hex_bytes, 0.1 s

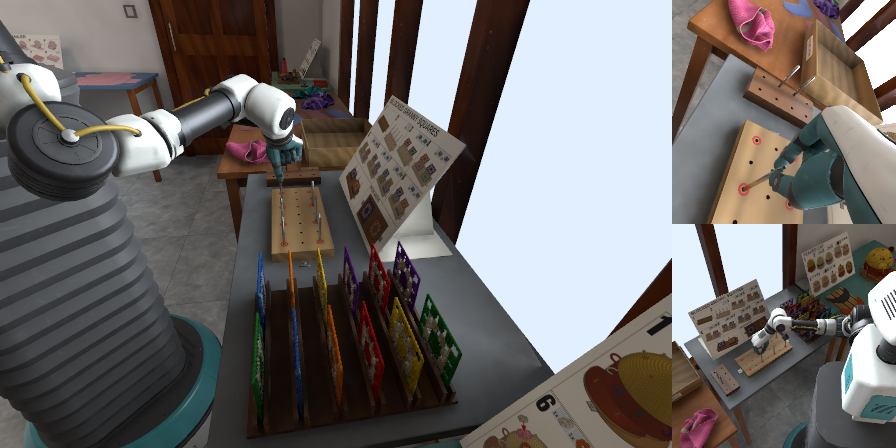R -129 336 711, 0 100 7, 0 -7 100, 0, tips 15 39 124, 16 56 125, 6 45 65, -10 42 58, -21 40 53. Base. Camera 445, 2 56 83, 100 -3 0

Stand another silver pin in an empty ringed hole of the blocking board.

8017FD815800800800FFF800800800800800800800800800800800800800800800800800800
